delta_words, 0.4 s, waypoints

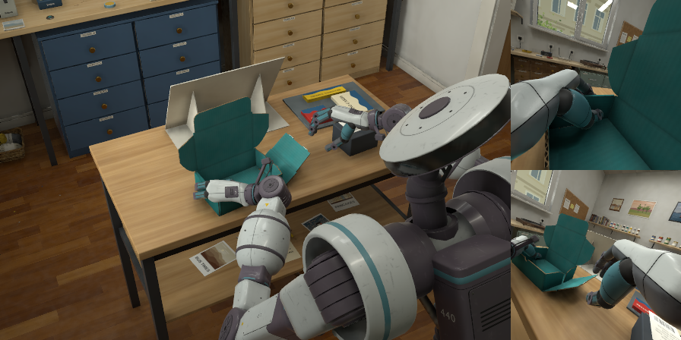R 186 1104 1554, -59 80 10, -68 -56 47, 50, tips 21 23 154, 30 93 155, 6 93 155. L -185 1207 1428, -52 58 63, 85 33 41, 2, tips 27 -52 151, 30 -78 154, 6 -70 154. Base. Camera 2101, -2 62 78, 100 2 0

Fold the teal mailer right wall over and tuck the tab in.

R left 5 down 19 away 5 tipnear 16 tipleft 7 close 1t500500500i500500500 L left 7 down 3 away 2 tipaway 1 cw 2 close 2t498482492i500513496m501507497 B500500500
